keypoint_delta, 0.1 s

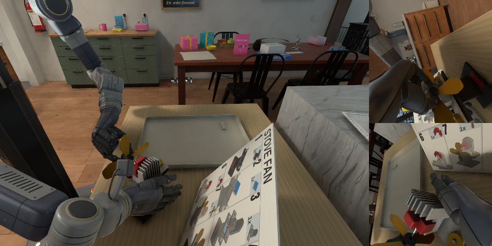R -107 397 345, -22 29 93, 84 54 2, 29, tips 55 104 74, 27 143 97, 4 154 102, -18 145 97, -40 123 85. L -167 357 374, 70 50 -51, 61 -5 79, 10, tips 15 -28 124, 15 -63 125, 7 -45 63, -11 -42 56, -22 -42 51. Base. Camera 497, 0 56 83, 100 1 0

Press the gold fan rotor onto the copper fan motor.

R512502518498503497491498499t500500500i500501500m500500500r500500500l500500500 L500500500494500493506499509t503469487i506530486m500500500r500500500l501501500 B500500500
